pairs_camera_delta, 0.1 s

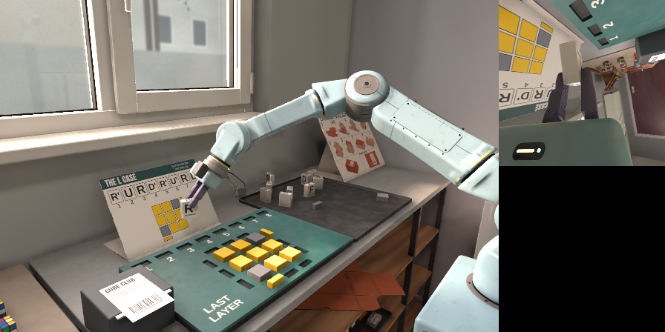R -140 89 863, -56 83 -6, 46 25 -85, 18. Camera 445, 1 -96 -26

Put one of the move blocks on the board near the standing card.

position x=-42 y=+17 z=-47 rotation rx=+0.1 ry=-8.7 rz=-2.4 grip=-18
